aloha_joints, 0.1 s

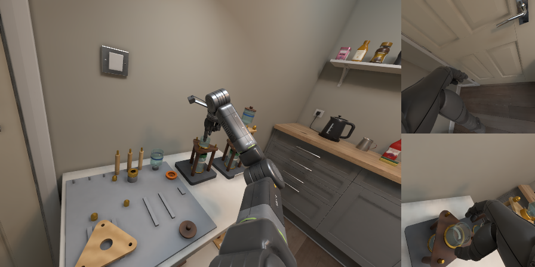R joints -37 83 89 85 44 -105 48, 329 -744 222, 0 -4 -100, 17 -98 4, 66, tips 15 6 124, 24 87 125, 6 87 126, -9 40 64, -21 39 57. L joints 123 16 -53 77 64 -115 50, 568 79 383, 0 0 -100, -100 0 0, 96, tips 15 12 123, 21 -106 124, 4 -106 125, -13 -107 122, -28 -104 102. Torso joints 130. Base. Head -68 17. Camera 161 -90 498, 27 -89 -37, -90 -37 23
[2.151, 0.280, -0.933, 1.351, 1.116, -2.002, 0.869, 1.00, 0.015, 0.012, 0.123, 0.021, -0.106, 0.124, 0.004, -0.106, 0.125, -0.013, -0.107, 0.122, -0.028, -0.104, 0.102, -0.643, 1.443, 1.546, 1.489, 0.768, -1.824, 0.845, 0.69, 0.015, 0.006, 0.124, 0.024, 0.087, 0.125, 0.006, 0.087, 0.126, -0.009, 0.040, 0.064, -0.021, 0.039, 0.057, 0.130, 0.000, 0.000, 0.000, -1.189, 0.297]

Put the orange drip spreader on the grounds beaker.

[2.150, 0.281, -0.933, 1.352, 1.116, -2.002, 0.869, 1.00, 0.015, 0.012, 0.123, 0.021, -0.106, 0.124, 0.004, -0.106, 0.125, -0.013, -0.107, 0.122, -0.028, -0.104, 0.102, -0.625, 1.468, 1.562, 1.470, 0.760, -1.852, 0.822, 0.69, 0.015, 0.007, 0.124, 0.024, 0.087, 0.125, 0.006, 0.087, 0.126, -0.009, 0.040, 0.066, -0.021, 0.039, 0.058, 0.130, 0.000, 0.000, 0.000, -1.186, 0.298]
